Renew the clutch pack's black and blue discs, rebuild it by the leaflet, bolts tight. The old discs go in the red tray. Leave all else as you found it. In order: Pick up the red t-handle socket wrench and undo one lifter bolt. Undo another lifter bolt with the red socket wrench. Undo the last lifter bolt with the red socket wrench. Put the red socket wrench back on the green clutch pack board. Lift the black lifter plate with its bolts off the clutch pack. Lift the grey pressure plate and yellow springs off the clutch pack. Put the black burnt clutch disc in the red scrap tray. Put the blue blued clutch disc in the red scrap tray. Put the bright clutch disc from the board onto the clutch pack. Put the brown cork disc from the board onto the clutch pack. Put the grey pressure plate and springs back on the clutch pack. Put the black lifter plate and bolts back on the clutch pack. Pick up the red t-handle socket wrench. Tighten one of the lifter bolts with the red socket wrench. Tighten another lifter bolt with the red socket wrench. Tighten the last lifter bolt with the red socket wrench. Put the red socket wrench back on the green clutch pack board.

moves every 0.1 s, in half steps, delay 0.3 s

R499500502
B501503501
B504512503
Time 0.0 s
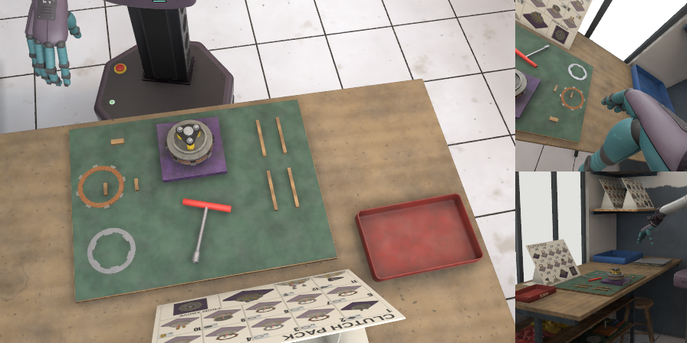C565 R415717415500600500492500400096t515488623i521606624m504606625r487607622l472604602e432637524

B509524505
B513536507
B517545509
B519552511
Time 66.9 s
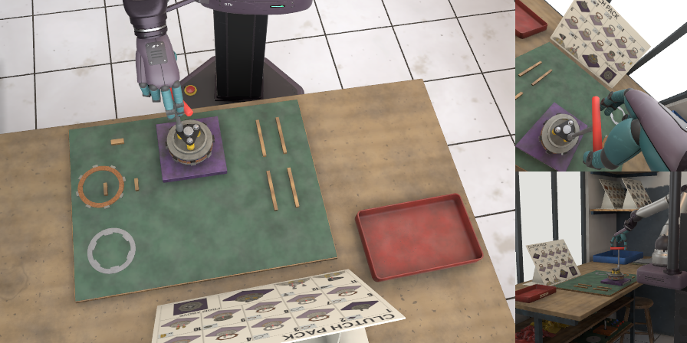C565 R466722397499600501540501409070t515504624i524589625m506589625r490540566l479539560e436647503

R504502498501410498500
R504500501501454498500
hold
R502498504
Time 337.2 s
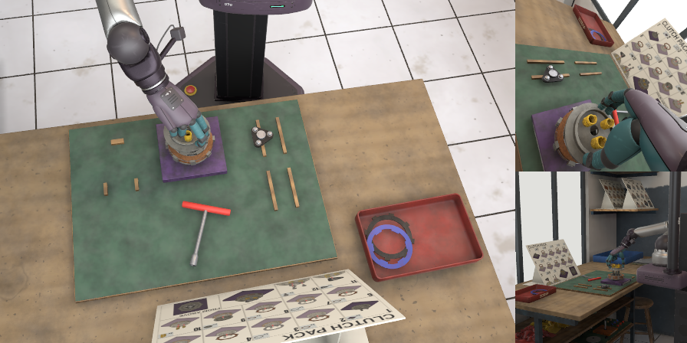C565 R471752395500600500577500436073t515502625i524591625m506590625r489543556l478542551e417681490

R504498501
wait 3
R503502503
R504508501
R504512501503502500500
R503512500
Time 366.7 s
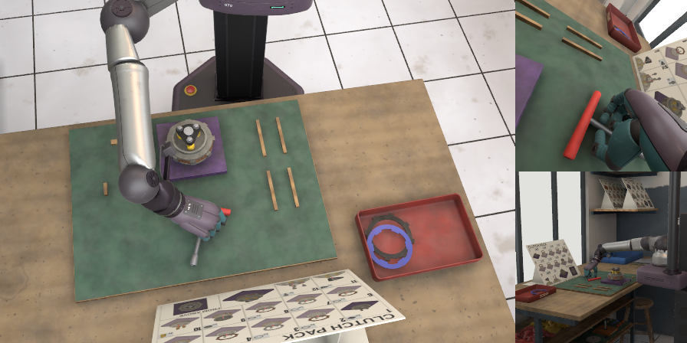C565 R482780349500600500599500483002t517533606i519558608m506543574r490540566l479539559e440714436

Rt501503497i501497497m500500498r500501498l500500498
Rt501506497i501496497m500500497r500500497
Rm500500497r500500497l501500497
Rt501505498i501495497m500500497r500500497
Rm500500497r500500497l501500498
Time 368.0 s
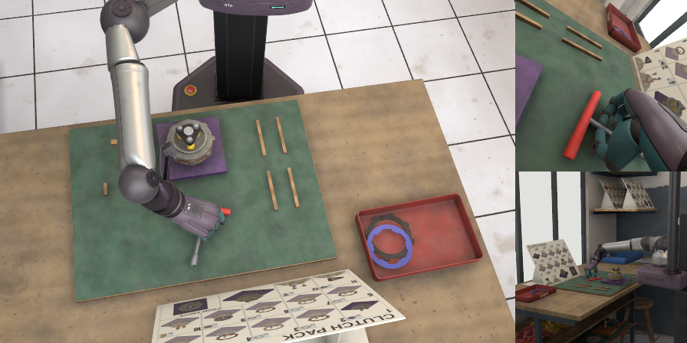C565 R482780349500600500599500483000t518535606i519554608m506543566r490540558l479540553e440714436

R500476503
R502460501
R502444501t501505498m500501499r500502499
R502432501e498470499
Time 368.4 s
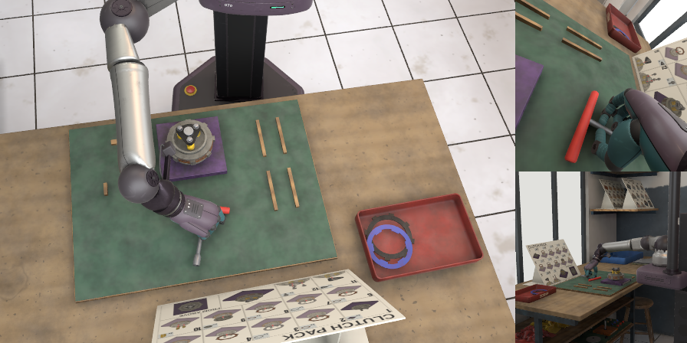C565 R482779349500600500599500483000t517535606i519554608m506544563r490541557l478541551e440713437

R500440503e498476499
R499460502
hold
hold
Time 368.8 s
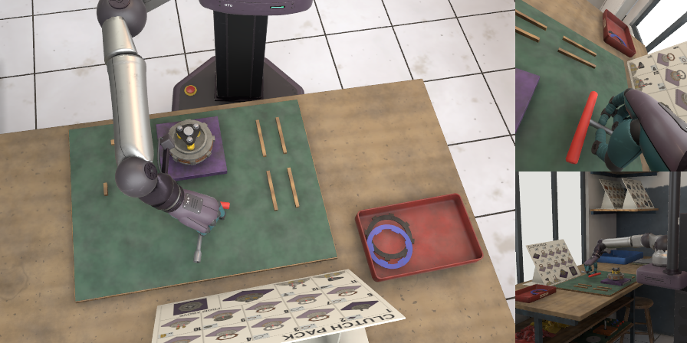C565 R482771349500600500599500483000t517535606i519554608m506545562r490543556l478542551e440710437

hold
hold
R502466501
R502432501501502498500
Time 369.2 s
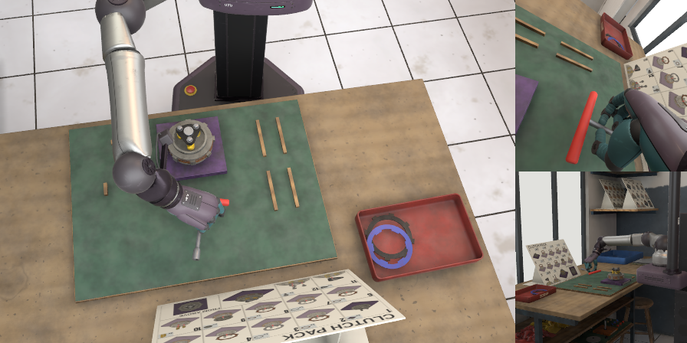C565 R482768349500600500599500483000t517535606i519554608m506545562r490543556l478542551e439708437

R502394504507508498500
R499378507514516496500e506444500
R497386510528530492500
R497404513540544487500
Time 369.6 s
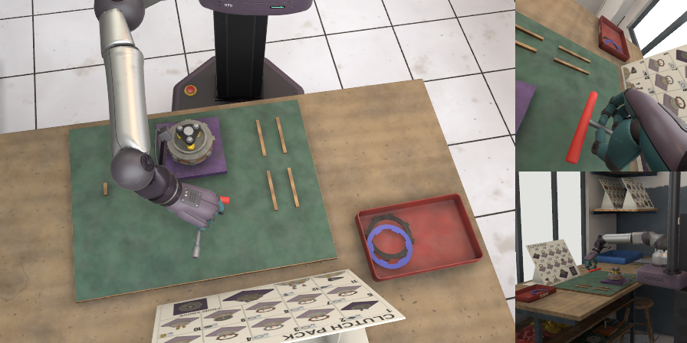C565 R482762349500600500598500482000t517535606i519554608m506545562r490543556l478542551e439706437

R493424518547552482500
R491438524548556477500
R488446529547558472500
R487450534545558468500
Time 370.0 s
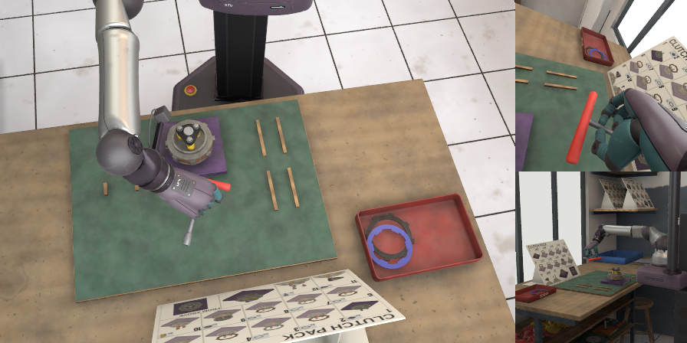C565 R482745351507599515594499465000t517535606i519554608m506545562r490543556l478542551e440697437

R488452539544558464500
R485452542541558461500e443508567
R484456547538558458500e436512582
R483462551536558457500e433520595
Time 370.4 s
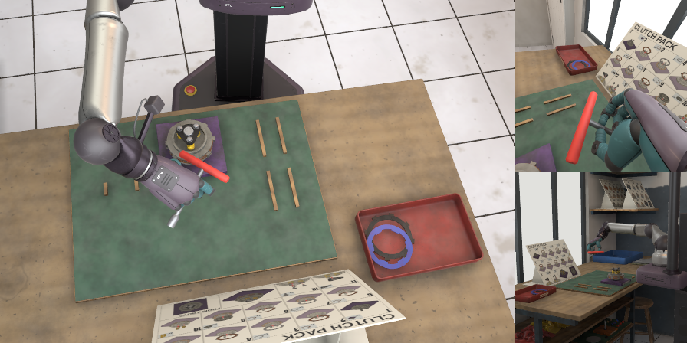C565 R481736356530589535577499437000t517535606i519554608m506545562r490543556l478542551e437694441

R485468555531558453500
R487474559528558451500
R486482564522558448500
R486488567518558447500
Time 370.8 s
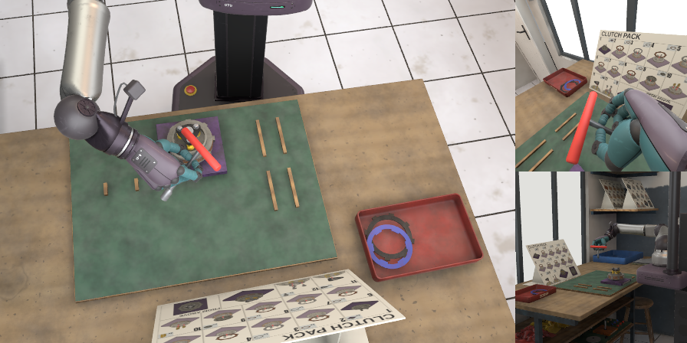C565 R479728364561571537552500415000t517535606i519554608m506545562r490543556l478542551e427695453

R486494569515558445500t502505498i500494496
R488500571511558444500
R489504572508558444500
R492506572507556445500
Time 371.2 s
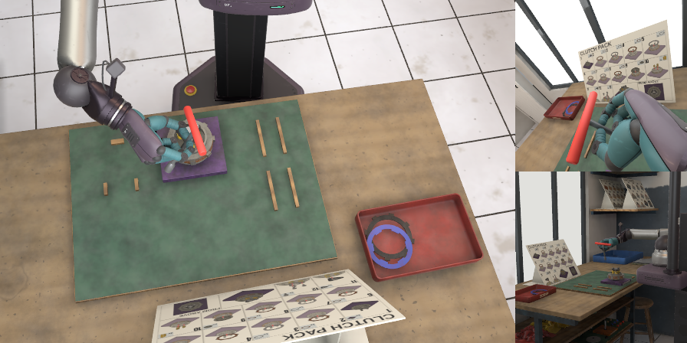C565 R478725373587545520522501402000t517535606i519554608m506545562r490543556l478542551e417701475

R493508567507552448500
R495512559506546455500
R498518543503532469500
R501524524501518483500
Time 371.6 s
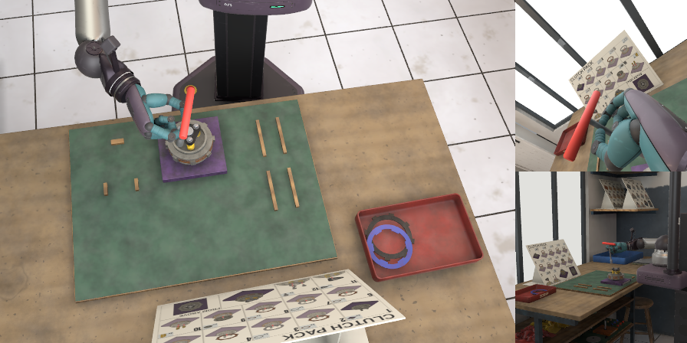C565 R476724383598515490490504401000t518535606i519554607m506545562r490543556l478542551e413712500

R502520510
hold
hold
hold
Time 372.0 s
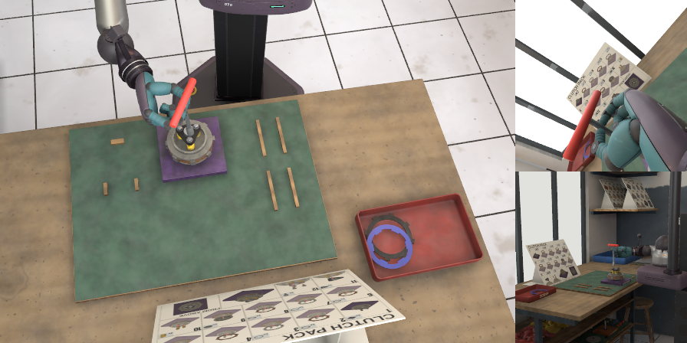C565 R476727389596498473473509404000t518535606i519554607m506545562r490543556l478542551e415724516

hold
hold
R502498501500500500500
R503498500
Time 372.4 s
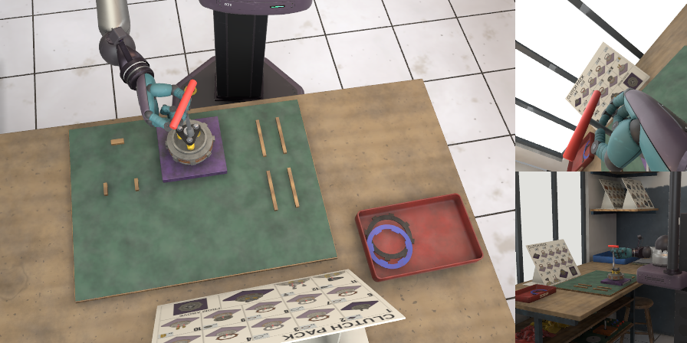C565 R476728389596498473473509404000t518535606i519554607m506545562r490543556l478542551e416725516

hold
hold
R501500498493490502500i501495498e503524490
R503502497488482505500
R503502497488482505500
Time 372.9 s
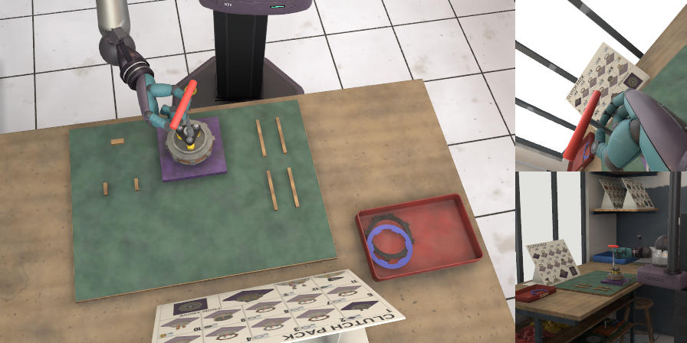C565 R476728389596498473473509404000t518535606i519554607m506545562r490543556l478542551e416725516

hold
hold
hold
hold
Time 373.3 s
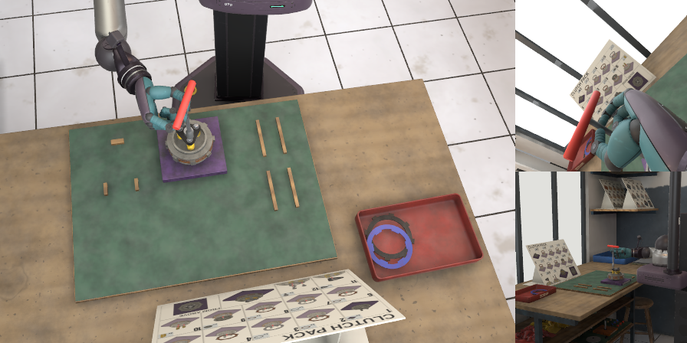C565 R476728389598498480480504402000t518535606i519554608m506545562r490543556l478542551e416729513

R500504500500504500500
R499506502500506500500
R500510503
R500510503
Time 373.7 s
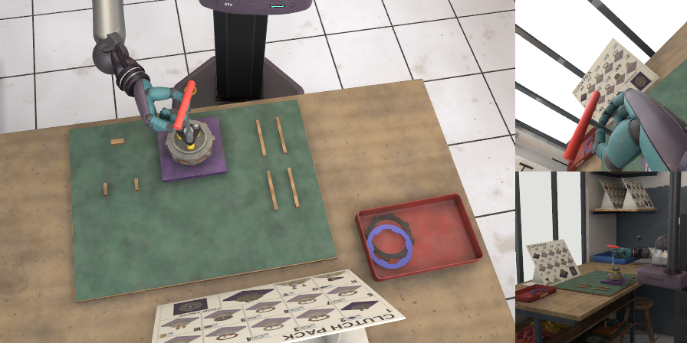C565 R476728389598499482482503402000t518535606i519554608m506545562r490543556l478542551e416730513

hold
hold
R502500501
hold
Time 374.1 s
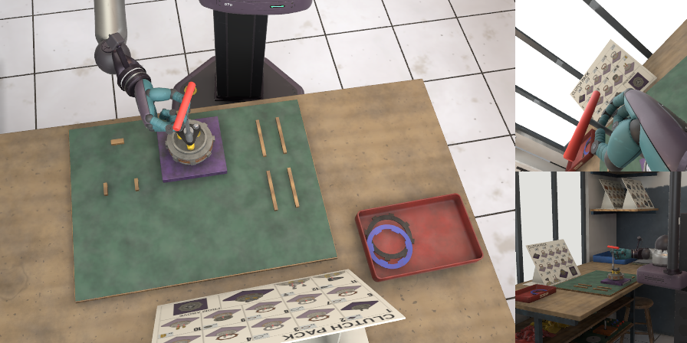C565 R476730389598498479479503402000t518535606i519554608m506545562r490543556l478542551e417731514

hold
R502502501
R502504501500502500500
R502504501500506500500
R502502501500512500500
R502500504500522500500
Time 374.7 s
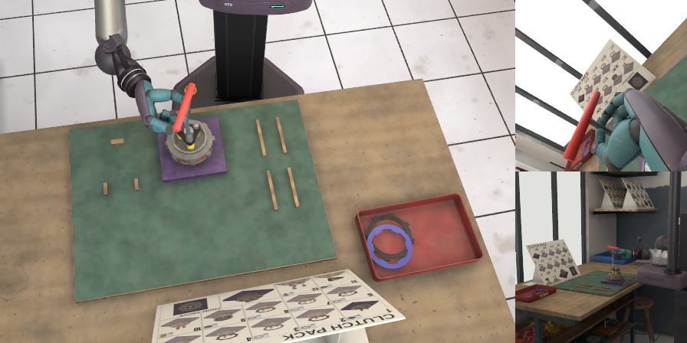C565 R476730389598499479479503402000t518535606i519554608m506545562r490543556l478542551e417731514

R502498504500530500500
R502498504500536500500
R502498504500540500500
R502498504500540500500
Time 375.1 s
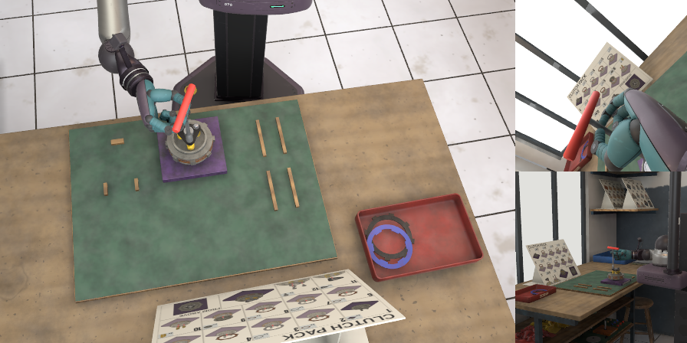C565 R475731388596498473473503404000t518535606i519554608m506545562r490543556l478542551e418732516

R502498504500538500500
R502500501500534500500
R502500501500528500500
R502498501500520500500i501494496
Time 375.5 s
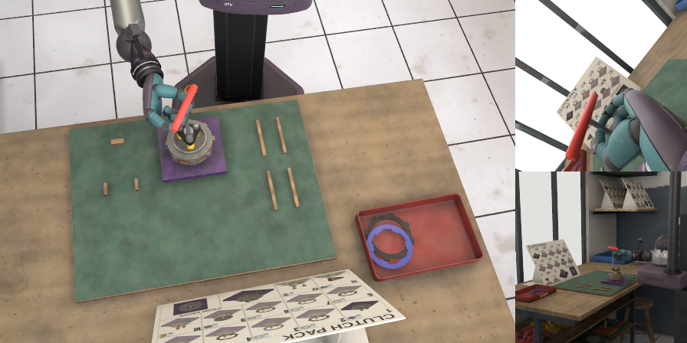C565 R475731388589498454454503411000t518535606i519554608m506545562r490543556l478542551e419733522

hold
hold
hold
hold
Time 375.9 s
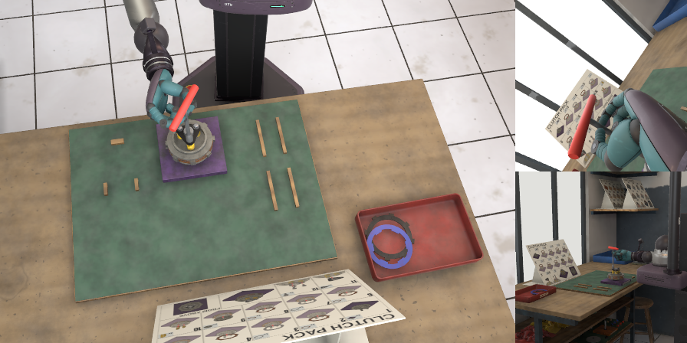C565 R475731388580498439439503420000t518535606i519554608m506545562r490543556l478542551e420735524

R502500501t501503499i501495497
Rt500501500i500498499
Rt500499500i500501500
Rt500497501i500503500
Rt500495501i499505499
Rt499487499i498516498m500499505r500498504l500499501
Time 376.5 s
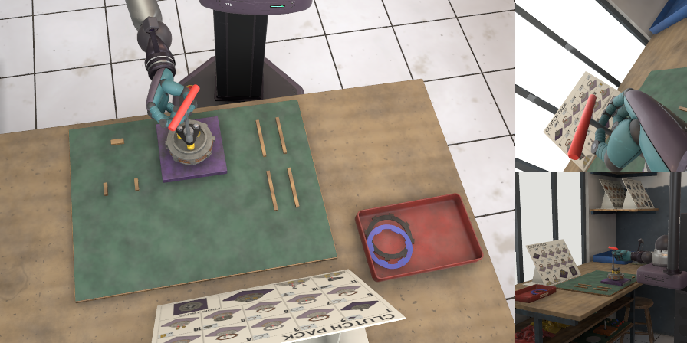C565 R475731388578498438438503422000t518535606i519555609m506545562r490543556l478542551e421735524

Rt499490499i498513499m500498507r500499503l501498505
Rt500495500i499508500m500499508r500498507l500499504
Rm500500506r500500504l500499503
Rm500500505r500500504l500500502
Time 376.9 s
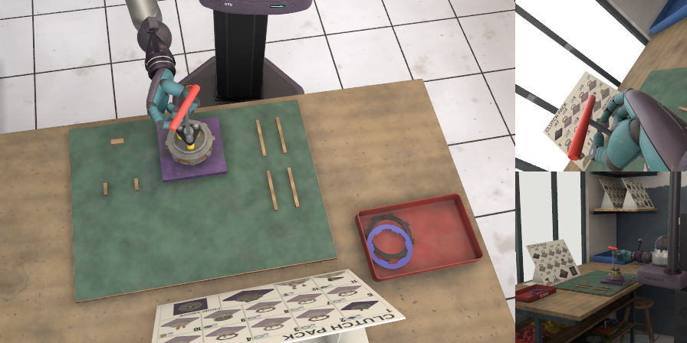C565 R475731388578498438438503422014t517526606i517565608m506544565r490542558l478541552e421735524

R497500503t500501500r500500502
R480500517r500500502l500500502
R459498533500498503500t499495500i499506500m500500501r500500502
R446488543505488512500t498487507i498516511r500500502l500500502
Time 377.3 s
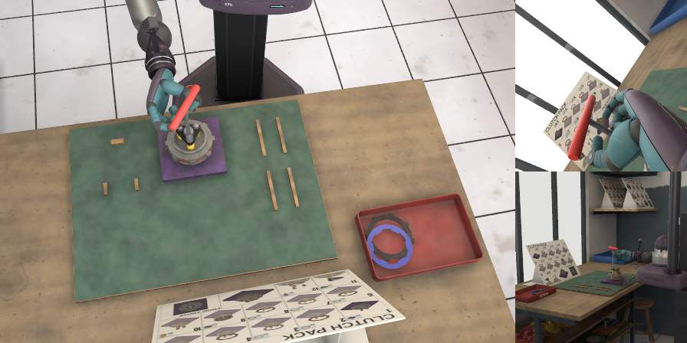C565 R475731388578498438438503422017t517524607i517570608m506543573r490541563l478540557e421735524

R443472543511474525500t498484514i498515515r500499501e482360540
R453452531515462538500t499485515r500499501l501500501
R467436517517452548500i500505506e476252472
R485426506521448556500t500496504e496246439
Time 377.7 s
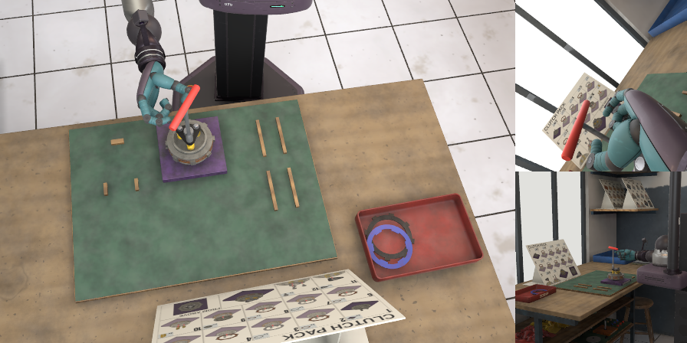C565 R467730394581504442442502419035t516513614i515584618m506543574r490541566l478540559e421727532

R497424497524446562500l500499501
R508426494523452569500
R517430489524460575500
R527436486520470579500
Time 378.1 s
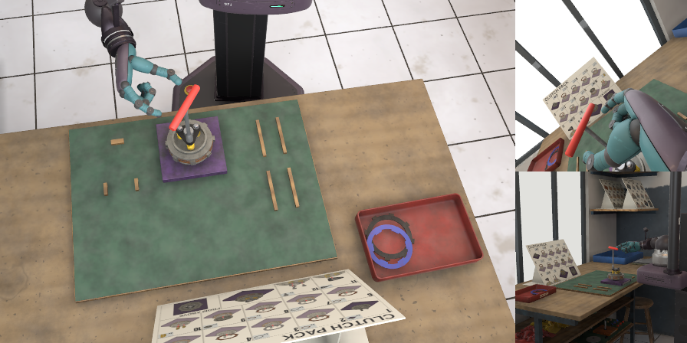C565 R463722397588530464463498407047t516504623i515589624m506543574r490540566l479540559e418697528

R535442483517480582500
R544448482513486587500
R548454480510490587500
R552466478506490589500
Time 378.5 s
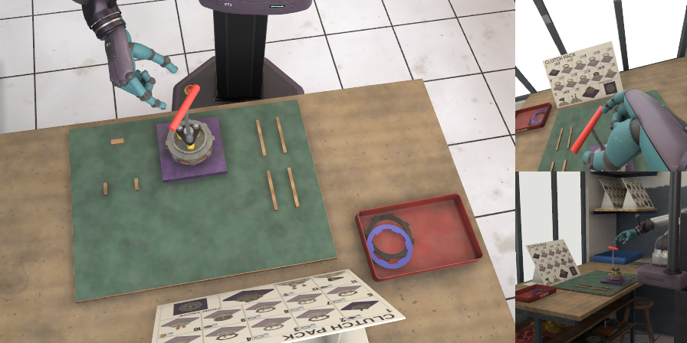C565 R465713396573568489485500401047t515504623i515589624m506543574r490540566l478539560e427662516

R551480477505488588500
R542502481504488576500
R531520484504488558500
R518524491502492535500
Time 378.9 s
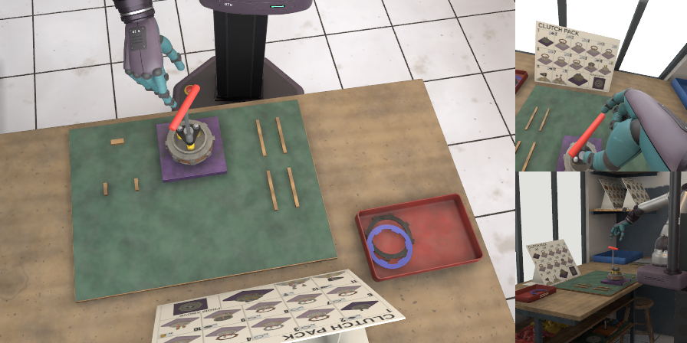C565 R472707392527596498492500400047t515504623i515589624m506543574r490540566l478539560e458630505

hold
hold
hold
hold
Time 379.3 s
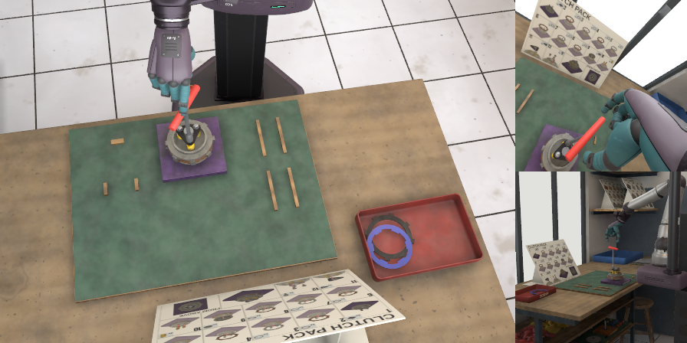C565 R475710390501600500497500400047t515504623i515589624m506543574r490540566l478539560e473624499

hold
hold
R499500502
R497500503
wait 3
Ri500501500
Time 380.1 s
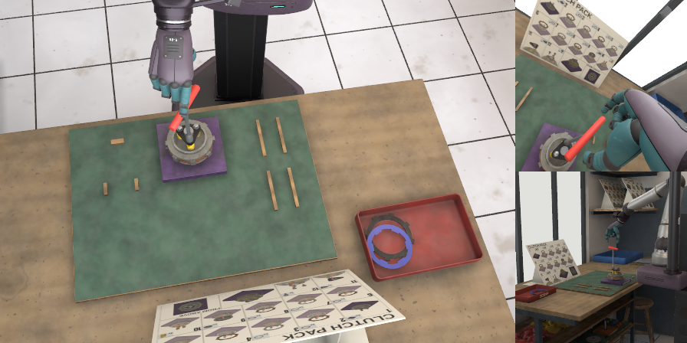C565 R475711390500600500497500400047t515504623i515589624m506543574r490540566l478539560e473624499

Rt500498501i502504501m499500507
Rt500492501i504509501m499506525
Rt500487500i506513500m499530544
Rt500487499i506512500m501552542
Rm504550527
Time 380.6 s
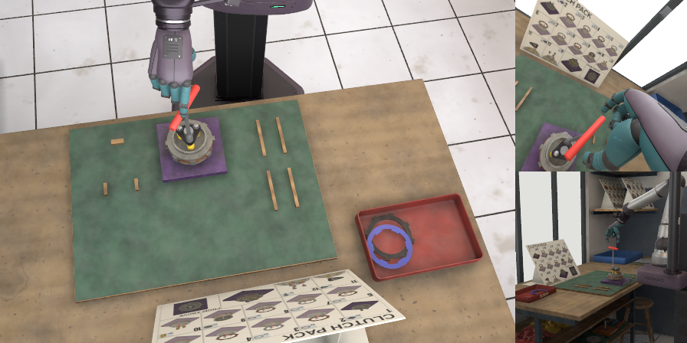C565 R474711390500600500497500400049t515503624i516592625m506543579r490540566l478539560e473624499

Ri502502500m500532507
Rm500518500
hold
Rt500507501i500492501m499491499
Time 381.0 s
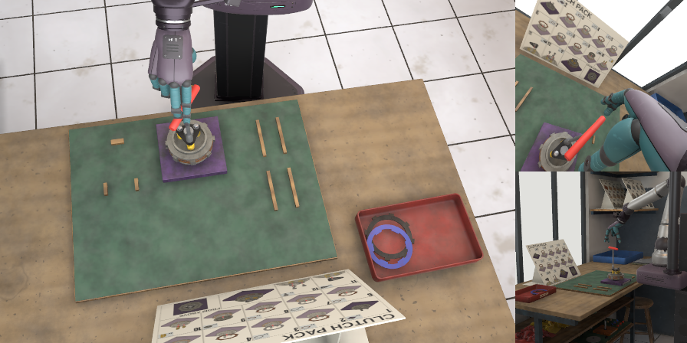C565 R474711390500600500497500400096t515488623i522605624m507593626r490540566l478539560e473624499

R500506500t500511501i500485501m500489499
R500510500t500515501i500486501m500489500
R500516503t500512500i500490500m500495500
R500516503t500505500m500495500
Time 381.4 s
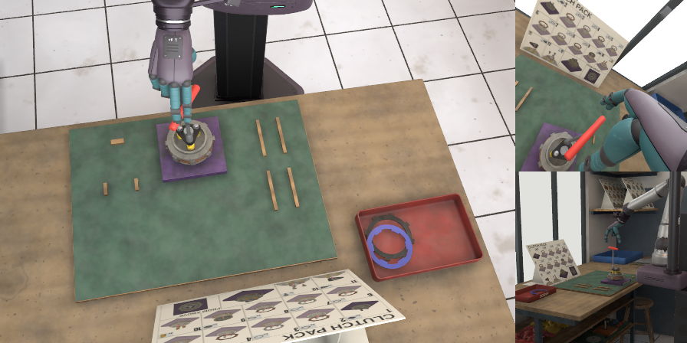C565 R474711390500600500497500400092t515492624i523601625m506598626r490540566l478539560e473624499

R500516503i501500500m500499500
R500514503t500506500i500498500m500497500r500500499l501501499
R499510502t500502500i501500500m500499500r499500500l501500500
Rt500505500i500497500m500497500r500500499l500500499
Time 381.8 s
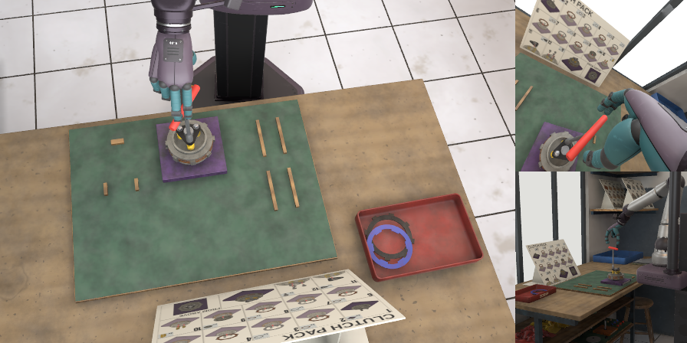C565 R474713390500600500497500400069t515505624i523588626m506590625r490540566l478539560e473624498

Rt500498500i500500499m500499500r500500501l500500501
Ri499500500l500501500
Ri500501500l501500500
hold
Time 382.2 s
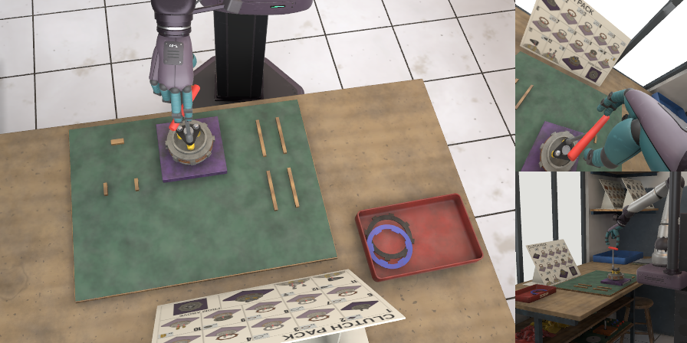C565 R474715390500600500497500400064t515508624i524587625m506587625r490540566l479539560e472624497

R502504501500478500500
R499512502500448500500
R496520502500442500500r500500499e365564502
R496528502498458499500
R499528502
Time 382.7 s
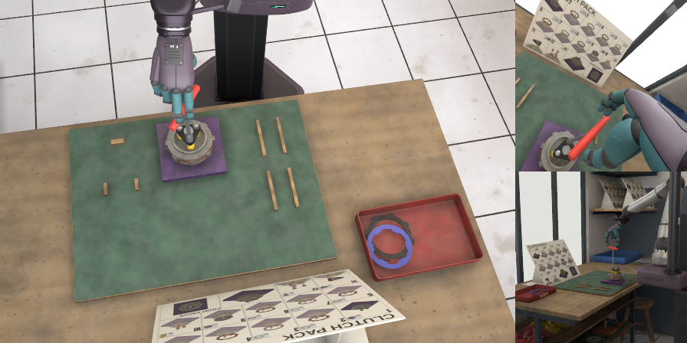C565 R475716390500600501508501400066t515506624i524587625m506587625r490540567l479539559e466627497

R504528501499494502500
R504520501500522500500
R502514501502556501500
R501506498500578500500
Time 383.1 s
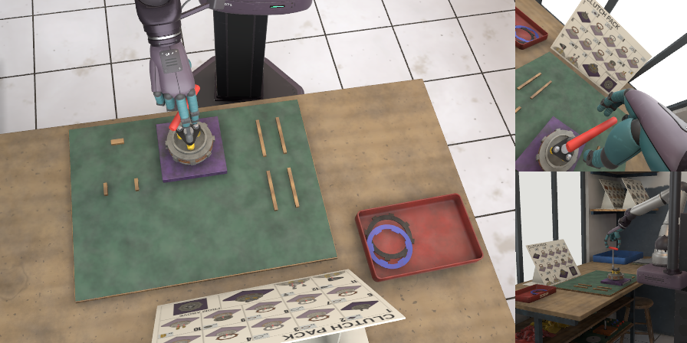C565 R474720390500600500526500403066t515506624i524587625m506587625r490540566l479539559e453633497

R501498498499586502500e668440474
R500494497497584500500
R498492499497586500500
R497492500499588502500e566490474
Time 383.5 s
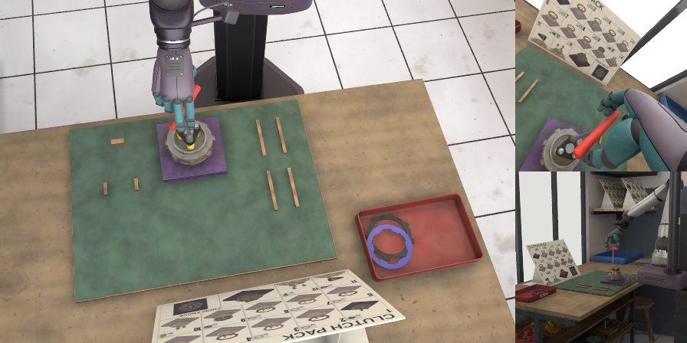C565 R475723390500600502491502400066t515506624i524587625m506587625r490540566l479539559e474624492

R497492497497594503500
R494494498497600503500
R493496496497604503500
R494498498499604502500
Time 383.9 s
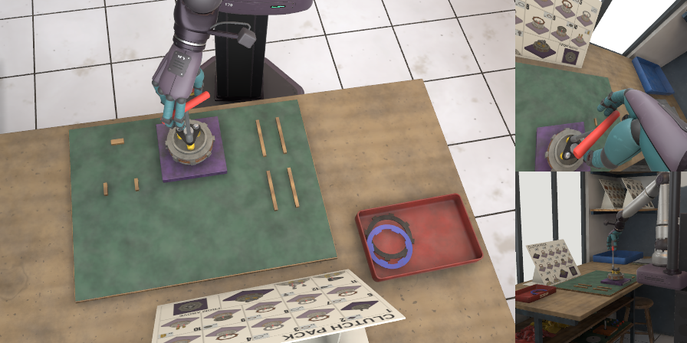C565 R475722390501600501451502413066t515506624i524587625m506588625r490540566l479539559e486621489

R494498498500606503500
R496500499502606501500
R496500502502606501500
R497502503502602501500
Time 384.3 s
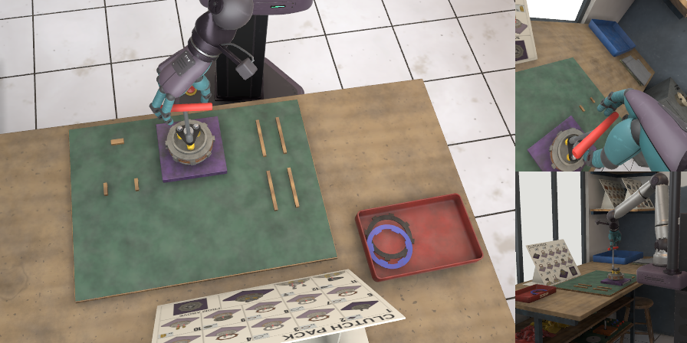C565 R474721389501600499408500460066t515506624i524587625m506588625r490540566l479539559e487623478

R499502504502578501500
R499502504503546500500
hold
hold
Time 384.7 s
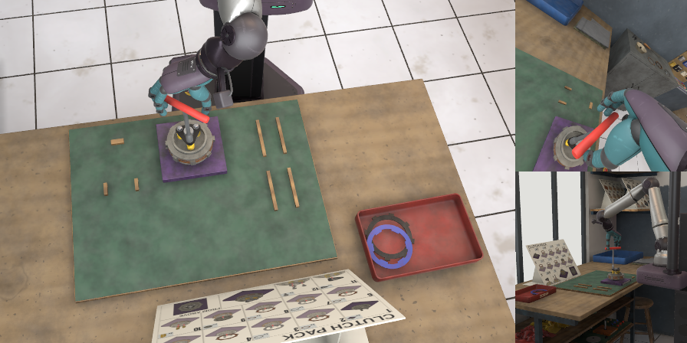C565 R473721388500600499401500510066t515506624i524587625m506588625r490540566l479539559e486627467

hold
R499500502500500500500
R499496502500482500500t500498500i500502500m500502500
R502488501500438500500e498478553
